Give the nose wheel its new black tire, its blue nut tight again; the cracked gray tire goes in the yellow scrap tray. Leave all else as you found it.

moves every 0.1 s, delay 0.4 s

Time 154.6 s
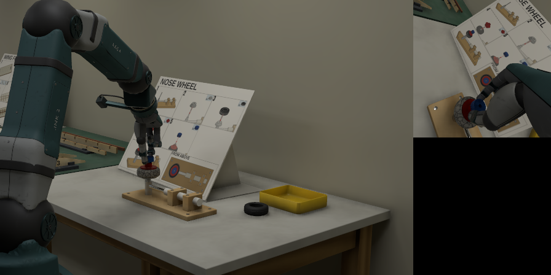C511 R467591661500600500533500595010t514529624i517563626m507545570e434511553

Rt500522495i502481493
Rt502522496i500481494
Ri499481494
Rt497503500i504497500
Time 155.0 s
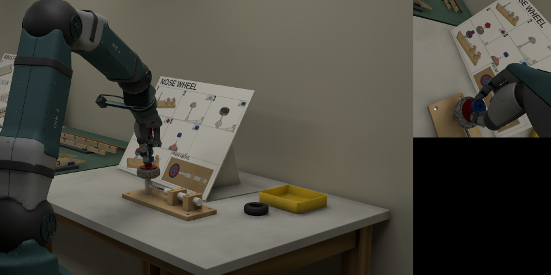C511 R467591661500600500533500595009t509530624i521562626m507545570e434511553

Rt497500500i504500500
Rt496498500i504502500
Rt499497500i501504500
Rt505494500i496507500
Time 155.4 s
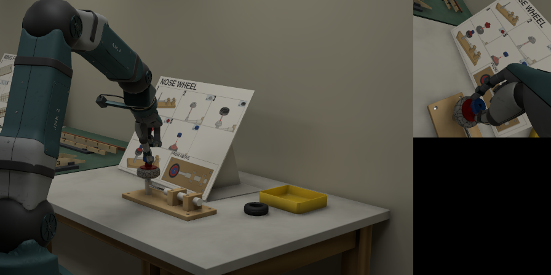C511 R467591660500600500533500594003t502534624i527558626m507545570e434511553

Rt512493500i490508500
Rt514494500i487506500
Rt511498499i490501499
Rt506507498i495492498
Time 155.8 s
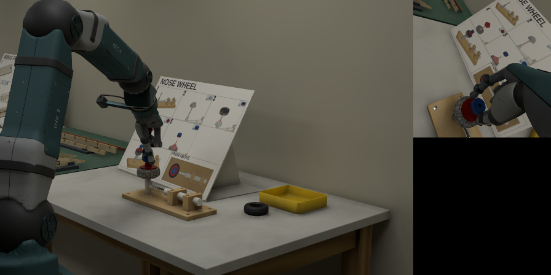C511 R467591661500600500533500594007t499531624i530561626m507545570e434511553

Rt503516496i500483496
Rt502519495i502481495
Rt497518496i503482495
Ri503482494
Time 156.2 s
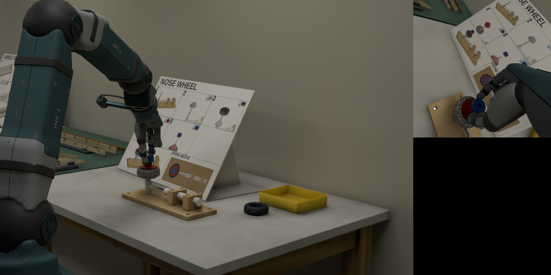C511 R467591661500600500533500594014t515527624i516565625m507545570e434511553

Ri503482494
Rt499518495i503482494
Rt500519495
hold
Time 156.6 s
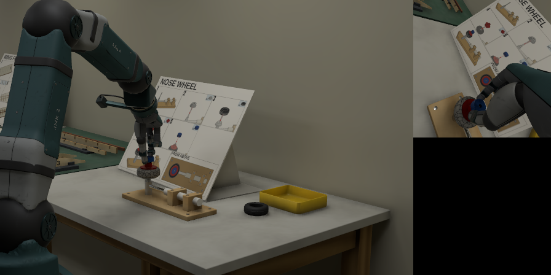C511 R467591661500600500533500595010t514529624i516563625m507545570e434511553

Rt501520495i502482494
Ri502482493
hold
Rt500499500i501502500
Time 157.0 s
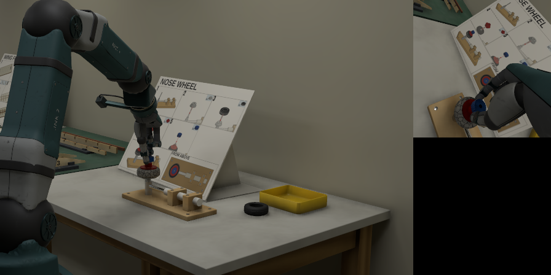C511 R467591661500600500533500595010t510529624i518562626m507545570e434511553

Rt500496500i501505500
Rt501495500i501505500
Rt502496500i498504500
Rt505497500i495503500
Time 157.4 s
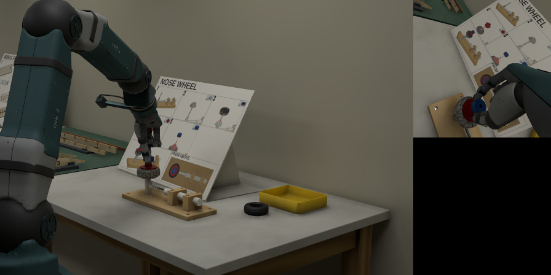C511 R467591661500600500533500595008t506530624i523561625m507545570e434511553

Rt508498500i493502500
Rt507500500i494500500
Rt504505499i497495499
Rt502514497i500486497
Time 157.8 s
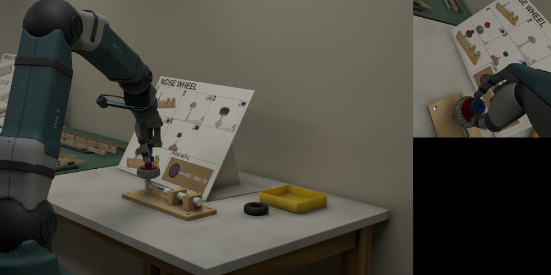C511 R467591661500600500533500594016t509525624i521567625m507545570e434511553

Rt502519496i502481496
Rt498518496i503481495
hold
hold
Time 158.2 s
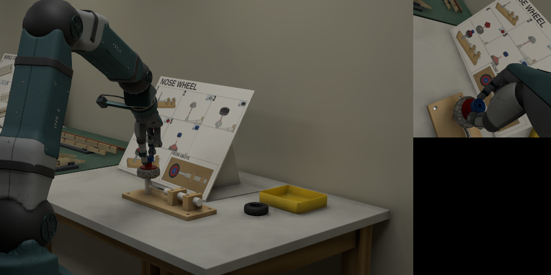C511 R467591661500600500533500594014t515527624i516565625m507545570e434511553

hold
Rt500518495
hold
hold
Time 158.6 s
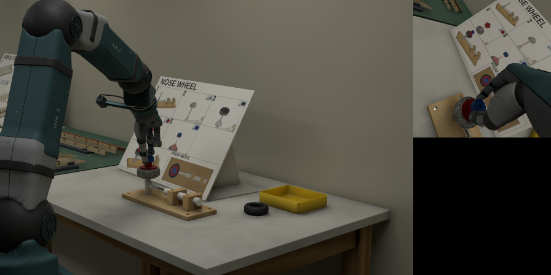C511 R467591661500600500533500595011t513529624i517563626m507545570e434511553

hold
hold
Rt505517495i502484494
Rt504508498i501493497
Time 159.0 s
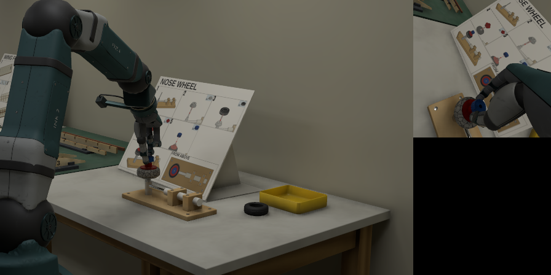C511 R467591661500600500533500595010t511529624i517563626m507545570e434511553

Rt502498500i500503500
Rt501495500i500505500
Ri499504500
Rt501498500
Ri498501500
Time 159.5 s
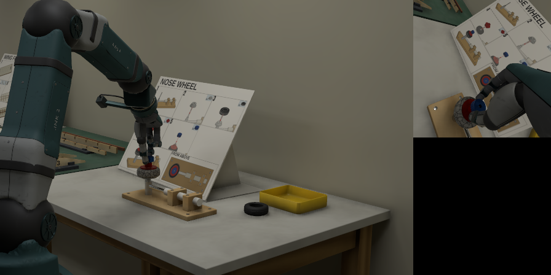C511 R467591661500600500533500594012t514528624i517564625m507545570e434511553

Rt502500500
Rt500501500i500501500m500500501
Ri500501500m499500502
hold
Rt500499500m499500502
R500498500
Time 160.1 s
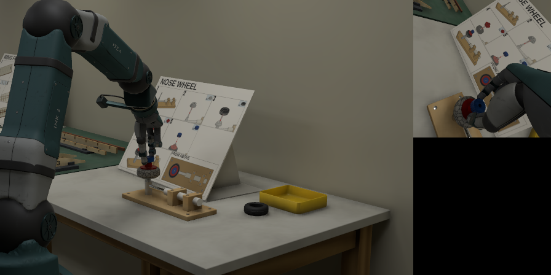C511 R467591661500600500533500594017t515525624i516569626m506545571e434511553

R500497500t500505500i499495500m500499502
R500497500
Ri500494500
Rt500501500i500498500
Rt501505498i501494498
Rt501510497i502489497m500500497
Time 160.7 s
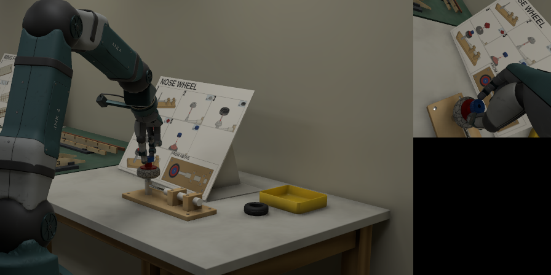C511 R467591661500600500533500595014t515527624i515567626m506544573e434510553

Rt501514496i502486496
R500498500i502487496m500500497
R500495500m500500497
Rt502513497m500500497
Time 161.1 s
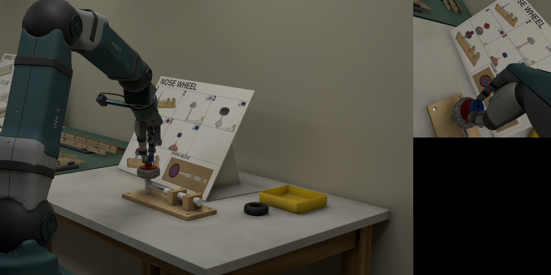C511 R467590661500600500533500595012t515528624i515564625m506544574e434510553

Rm500500497
hold
Rm500500497
R500499500
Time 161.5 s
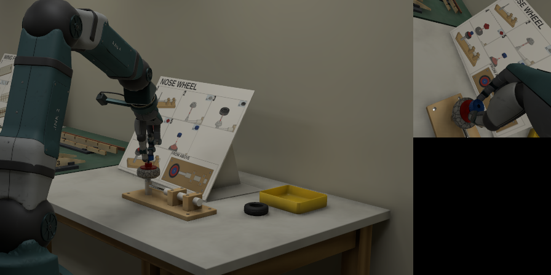C511 R467589661500600500533500595011t514528624i516563625m506544569e434510552

R498493501500499500500
R495487503500498500500t502514496m500500497
R487492508500497500500
R479502512500495500500
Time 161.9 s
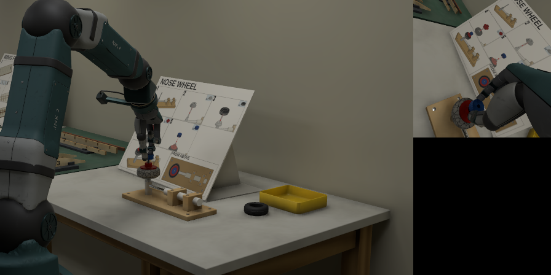C511 R467589661500600500533500595011t515528624i516563625m506544567e434510552

R477510514500495500500
R477515513500495500500
R479520512500495500500
R481523511500496500500
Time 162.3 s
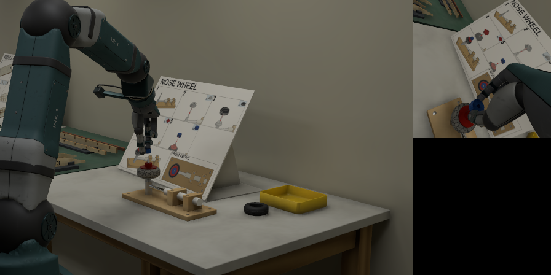C511 R464586662500600500530500595011t515528624i516563625m506544563e433510552

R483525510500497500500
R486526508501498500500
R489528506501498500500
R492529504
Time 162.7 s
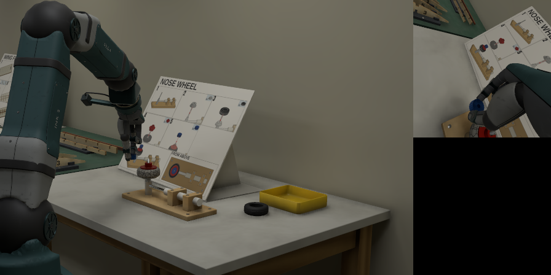C511 R455592668500600500522500597011t515528624i516563625m506544563e432512558

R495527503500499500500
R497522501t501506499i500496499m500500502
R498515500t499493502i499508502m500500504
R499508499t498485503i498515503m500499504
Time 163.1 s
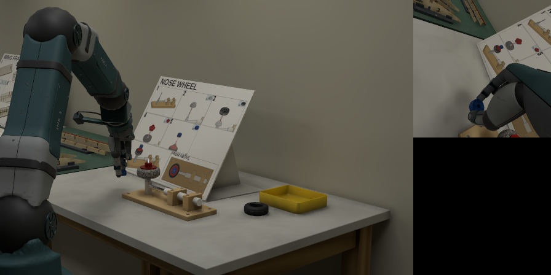C511 R448606672500600500518500598010t515529624i516563625m506544563e432516565

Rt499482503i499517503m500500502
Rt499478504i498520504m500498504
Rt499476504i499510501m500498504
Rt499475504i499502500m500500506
